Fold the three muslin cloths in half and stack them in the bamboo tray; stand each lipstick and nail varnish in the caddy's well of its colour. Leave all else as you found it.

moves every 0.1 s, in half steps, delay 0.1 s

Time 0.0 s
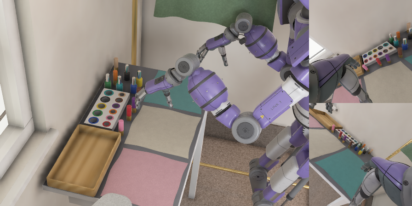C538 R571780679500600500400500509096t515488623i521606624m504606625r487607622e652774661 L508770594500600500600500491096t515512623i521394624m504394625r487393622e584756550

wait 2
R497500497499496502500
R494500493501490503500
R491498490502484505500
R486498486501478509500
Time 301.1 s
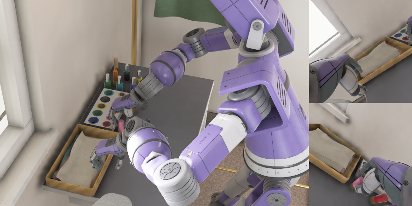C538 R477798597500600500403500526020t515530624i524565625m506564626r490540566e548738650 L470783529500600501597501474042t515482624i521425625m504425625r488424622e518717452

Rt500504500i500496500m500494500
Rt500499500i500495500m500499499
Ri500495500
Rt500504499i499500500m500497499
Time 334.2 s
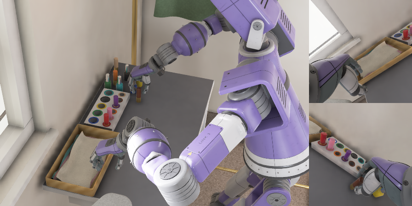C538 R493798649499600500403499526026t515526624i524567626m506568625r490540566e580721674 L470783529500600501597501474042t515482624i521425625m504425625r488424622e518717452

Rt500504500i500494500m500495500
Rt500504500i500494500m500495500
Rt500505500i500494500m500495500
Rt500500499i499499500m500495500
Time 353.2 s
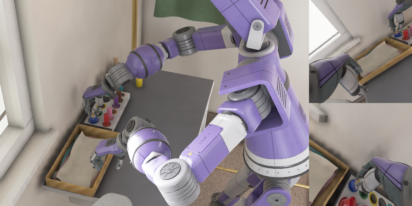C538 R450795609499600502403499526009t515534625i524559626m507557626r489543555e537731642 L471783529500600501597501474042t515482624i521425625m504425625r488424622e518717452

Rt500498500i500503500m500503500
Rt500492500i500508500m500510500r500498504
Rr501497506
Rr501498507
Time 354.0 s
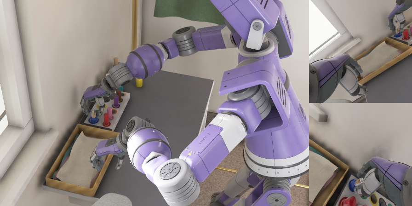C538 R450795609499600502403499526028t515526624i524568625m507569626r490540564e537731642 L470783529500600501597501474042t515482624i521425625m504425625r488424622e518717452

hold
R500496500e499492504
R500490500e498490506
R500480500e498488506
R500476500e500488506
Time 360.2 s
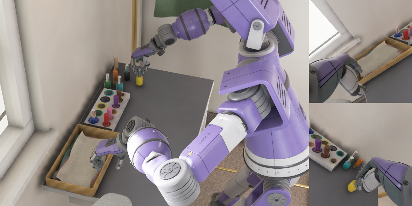C538 R493793677500600500403499526007t515535624i524558625m506556625r490542556e586715677 L470783529500600501597501474042t515482624i521425625m504425625r488424622e518717452

R500452500
R498450499
R495450496
R487450489
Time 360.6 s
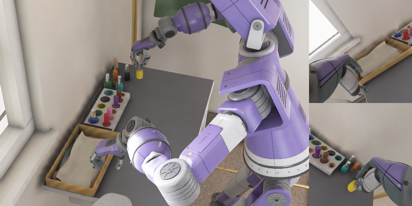C538 R493783677499600500403499526007t515535624i524558625m506556625r490542556e588711678 L470783529500600501597501474042t515482624i521425625m504425625r488424622e518717452

R477456481e485486501
R464464471
R456472464
R449486453
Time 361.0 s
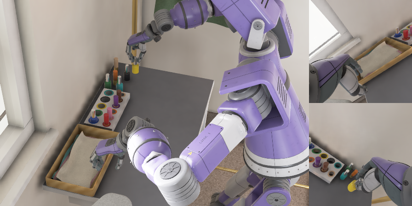C538 R488775673499600500403499526007t515535624i524558625m506556625r490542556e585709678 L470783529500600501597501474042t515482624i521425625m504425625r488424622e519717452

R441490446
R438498438
R436500431
R437500429
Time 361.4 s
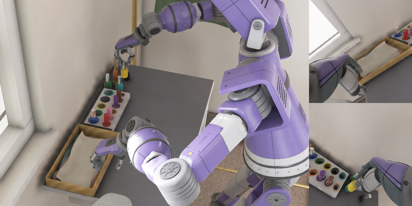C538 R477773663500600500403500526007t515535624i524558625m506556625r490542556e573712675 L470783529500600501597501474042t515482624i521425625m504425625r488424622e519717452

R438498425500500500500e426512470
R446498428
R450502428
R456506434500500500500
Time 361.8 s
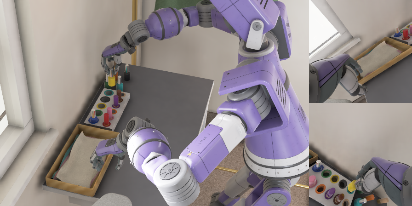C538 R464773646500600500403500526007t515535624i524558625m506556625r490542556e559716669 L470783529500600501597501474042t515482624i521425625m504425625r488424622e518717452

R463516441
R472524451
R479532460
R488538476t499510497i498493498r500501500
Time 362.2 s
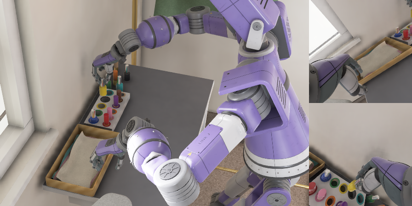C538 R457777634501600500403501526007t515535624i524558625m506556625r490542556e549719661 L470783529500600501597501474042t515482624i521425625m504425625r488424622e518717452

R492540486
R498536495e495510490
R499532497
R500522500
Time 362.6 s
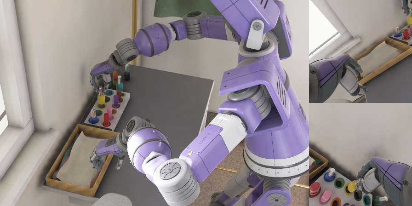C538 R455784632501600500403501526007t515535624i523558625m506556625r490543556e546723658 L470783529500600501597501474042t515482624i521425625m504425625r488424622e518717452

R502518501
R499508502
R500502500
hold
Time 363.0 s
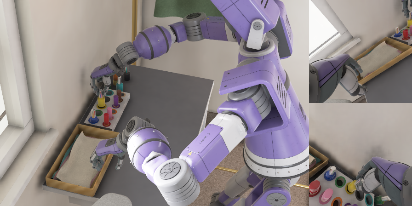C538 R455787632500600500403500526007t515535624i523558625m506556625r490543556e546724657 L470783529500600501597501474042t515482624i521425625m504425625r488424622e518717452

hold
R500500500
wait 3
R500502500
R500504500
R500506500
R500504500
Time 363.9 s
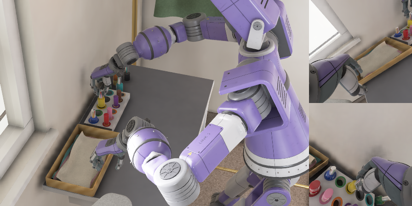C538 R455788632500600500403500526007t515535624i523558625m506556625r490543556e546724657 L470783529500600501597501474042t515482624i521425625m504425625r488424622e518717452

R500504500
R500504500
R500506500
R500508500
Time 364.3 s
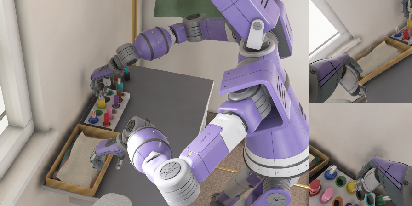C538 R455789631500600500403500526007t515535624i523558625m506556625r490543556e546725656 L470783529500600501597501474042t515482624i521425625m504425625r488424622e518717452

R500510500
R500510500501500503500
R503510499
R503512499
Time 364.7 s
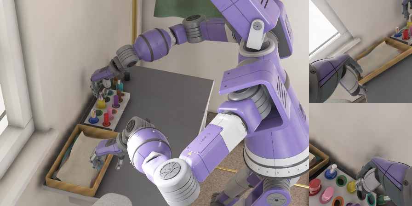C538 R455791632500600500403500526007t514535624i523558625m506556625r490543556e546726656 L470783529500600501597501474042t515482624i521425625m504425625r488424622e518717452

R500510500
R500510500
R500508500
R500506500
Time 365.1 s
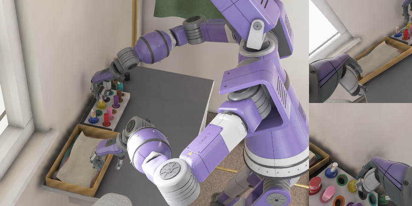C538 R455793631499600500403499526007t514535624i523558625m506556625r490543556e547727656 L470783529500600501597501474042t515482624i521425625m504425625r488424622e518717452

R500504500m500496499
hold
R500502500
R500502500
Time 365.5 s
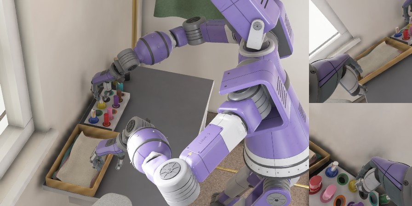C538 R455794631499600501403499526007t514535624i523558625m506556626r490543556e547728655 L470783529500600501597501474042t515482624i521425625m504425625r488424622e518717452

hold
hold
R500502500t500508497i499495498m500497498
Rt500503499i500498499m500499499
Rt500499500i500501500m500501500
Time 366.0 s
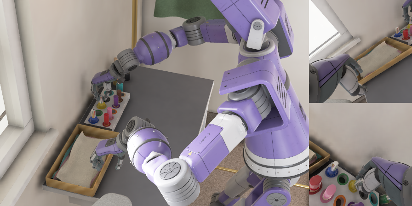C538 R455794631499600501403499526007t514535624i523558625m506556626r490543556e547728655 L470783529500600501597501474042t515482624i521425625m504425625r488424622e518717452

Rt500499500i500502500m500502500
Rt500498500i500502500m500502500
Rt500498500i500503500m500503500
Rt500495500i500505500m500507500r500499502
Rt500492500i500508500m500510500r500499505
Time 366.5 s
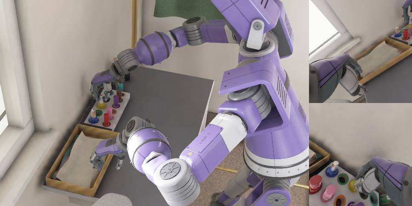C538 R455795631499600501403499526012t514532624i524560625m506558626r490543556e547728655 L470783529500600501597501474042t515482624i521425625m504425625r488424622e518717452

Rt501494500r500497507
Rr500498507
hold
Rr500500503
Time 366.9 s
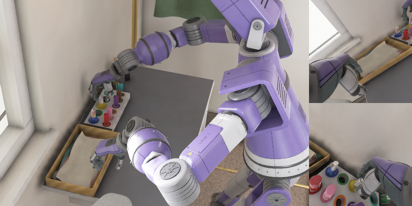C538 R455795631499600501403499526027t515525624i524568625m506568626r490541562e547728655 L470783529500600501597501474042t515482624i521425625m504425625r488424622e518717452

hold
hold
R500496500
R500490500
R500480500
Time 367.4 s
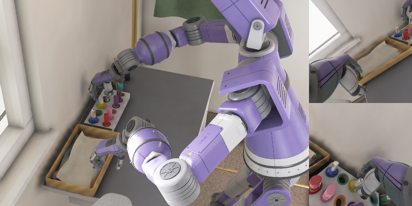C538 R455794631499600500403499526029t515525624i524568625m506569626r490540566e547728655 L470783529500600501597501474042t515482624i521425625m504425625r488424622e518717452

R500474500
R500470500
R499468502
R504470506
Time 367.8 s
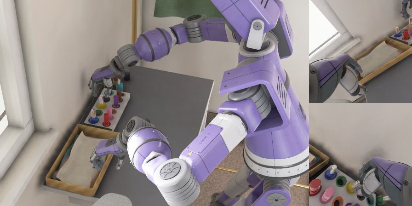C538 R455789631499600501403499526029t515525624i524569625m506569626r490540566e547726656 L470783529500600501597501474042t515482624i521425625m504425625r488424622e518717452

R507474515
R512480530e517482523
R519488546e525482529
R528496562e537486531
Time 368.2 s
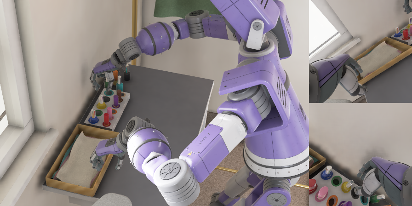C538 R457784636499600501403499526029t515525624i524569625m506569626r490540566e549723660 L471783529500600501597500474042t515482624i521425625m504425625r488424622e518717452

R531496576e545486534
R538500587e551484534
R541504595e553484535
R543498600e554480531
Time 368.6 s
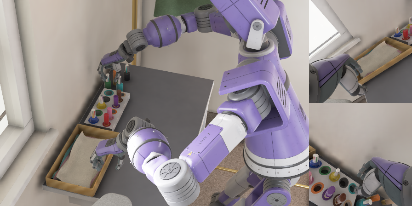C538 R464783652499600501403499526029t515525624i524569625m506569626r490540566e557720667 L470783529500600501597501474042t515482624i521425625m504425625r488424622e518717452

R545502601e551482528
R542498599
R539504590498500499500
R535500582
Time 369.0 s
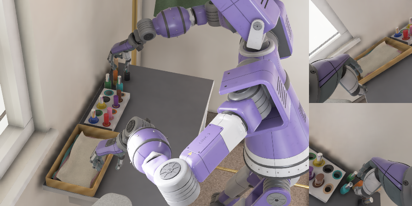C538 R473784672499600500403499526029t515525624i524569625m506569626r490540566e568716673 L471783529500600501597501474042t515482624i521425625m504425625r488424622e518717452

R531502570
R524510554
R517516541
R509524523
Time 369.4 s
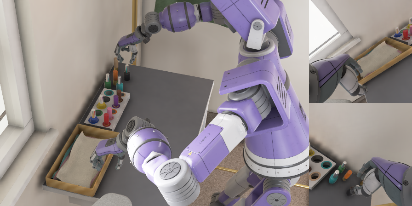C538 R479785686499600500403499526029t515525624i524569625m506569626r490540566e574715675 L471783529500600501597501474042t515482624i521425625m504425625r488424622e518717452

R504526512
R501530503
R500530500
R500530500
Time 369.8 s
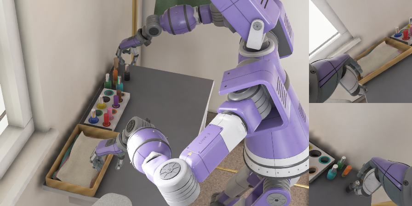C538 R480790688499600500403499526029t515525624i524569625m506569626r490540566e573717674 L470783529500600501597501474042t515482624i521425625m504425625r488424622e518717452

R498524499
R500518500
R500512500
hold
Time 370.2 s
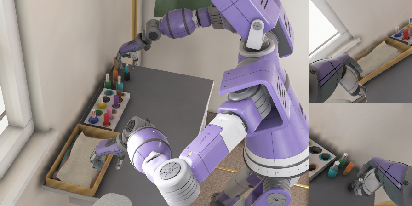C538 R479795688499600500403499526029t515525624i524569625m506569626r490540566e572719673 L470783529500600501597501474042t515482624i521425625m504425625r488424622e518717452

hold
hold
Rt500505500i500495500m500494500
hold
Ri500495500m500494500
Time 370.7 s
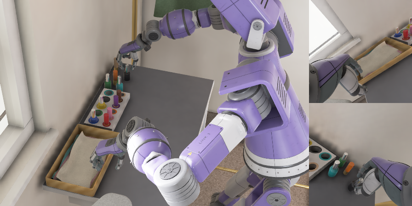C538 R479795688499600500403499526027t515526624i524568625m506568626r490540566e572719673 L470783529500600501597501474042t515482624i521425625m504425625r488424622e518717452

Rt500504500i500495500m500494500
Ri500495500m500494500
Rt500504500i500495500m500494500
Rt500504500i500495500m500494499
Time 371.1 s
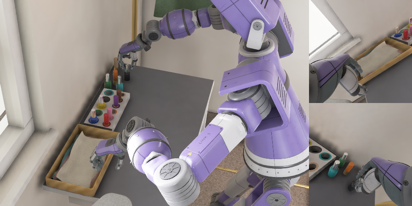C538 R479795688499600500403499526013t515531624i524561625m506559626r490540566e572719673 L470783529500600501597501474042t515482624i521425625m504425625r488424622e518717452

Rt500502500i500495500m500494499
Ri500499499m500498499
Rt500507498i499498499m499498499r500500499
Rt501512496i499497498m499496497r500500497
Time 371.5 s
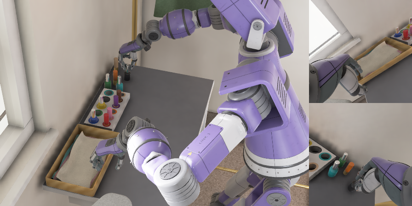C538 R479795688499600500403499526009t515532625i524557626m507555626r490540566e572719673 L470783529500600501597501474042t515482624i521425625m504425625r488424622e518717452

Rt501513496i499495498
Ri499494498m500494497r500500497
Rr500500497
hold
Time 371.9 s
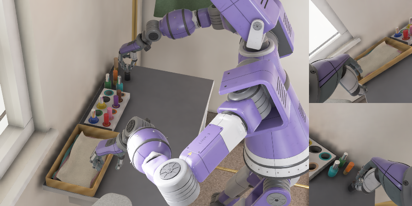C538 R479795688499600500403499526007t516535624i524557625m506555625r490540562e572719673 L470783529500600501597501474042t515482624i521425625m504425625r488424622e518717452

Rr500500497
hold
R500498500i498494498r500501497
R500492500
R500484500
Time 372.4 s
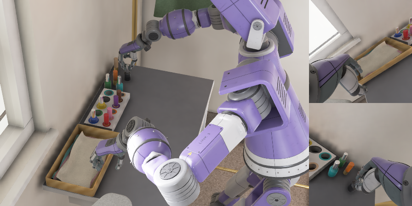C538 R479795688499600500403499526007t516534624i524557625m506555625r490541558e572719673 L470783529500600501597501474042t515482624i521425625m504425625r488424622e518717452

R500476500r500501499
R500468500
R500460500e505476508
R501456498t500510497m500495498r500501499
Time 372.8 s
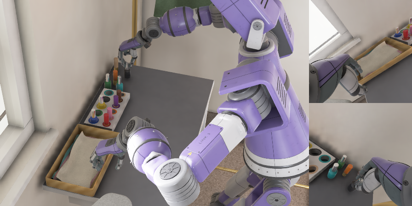C538 R479791688499600500403499526007t516534624i524558625m506555625r490542557e573718674 L470783529500600501597501474042t515482624i521425625m504425625r488424622e518717452

R500452500
R499454497
R497454492
R491456484
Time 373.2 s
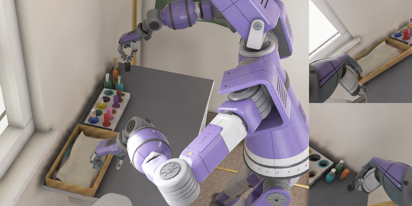C538 R479781688499600500403499526007t516534624i524557625m507555625r490543556e575713675 L470783529500600501597501474042t515482624i521425625m504425625r488424622e518717452

R485462471
R478470455
R473482443501500498500
R467490434
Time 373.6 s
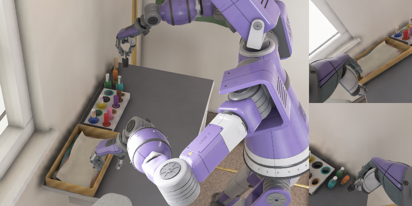C538 R477774684499600500403499526007t516534624i524557625m507555625r490543556e574711676 L471783529500600501597501474042t515482624i521425625m504425625r488424622e518717452

R462496426
R463500422e458506486
R461500417e453506482
R462500419e453508478
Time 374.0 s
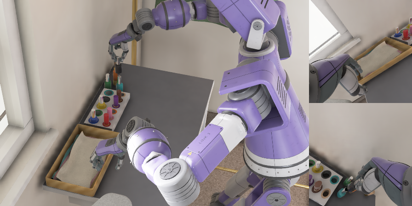C538 R470772667500600500403500526007t516534624i524557625m507555625r490543556e567712673 L470783529500600501597501474042t515482624i521425625m504425625r488424622e518717452

R461500421
R465510429
R471518440
R477524448
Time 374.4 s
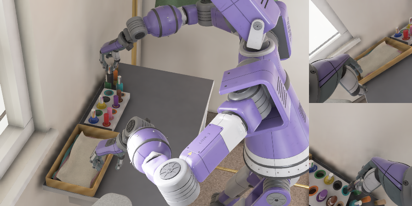C538 R462773652500600500403500526007t516534624i524557625m507555625r490543556e557715668 L470783529500600501597501474042t515482624i521425625m504425625r488424622e518717452

R483530461500498500500
R488536476
R493540489500500500500
R500538496
